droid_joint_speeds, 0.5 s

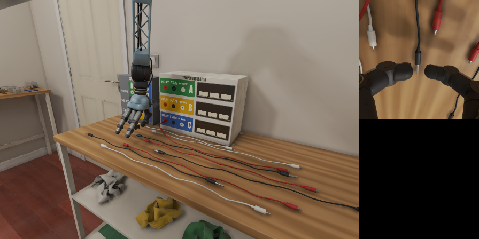R joints -15 73 11 92 -26 16 -141, 655 282 878, -1 7 -100, -100 -8 0, 16, tips 0 -21 158, 30 125 157, 0 18 160, -30 125 157. Torso joints 835. Camera 39 -326 1222, 81 49 -33, 53 -85 3

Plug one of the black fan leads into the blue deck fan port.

[0.00, 0.19, 0.00, -0.16, -0.10, -0.02, -0.07, 0.89, 0.000, 0.000, 0.000, 0.000, 0.000, 0.000, 0.000, 0.000, 0.000, 0.000, 0.000, 0.000, 0.001]
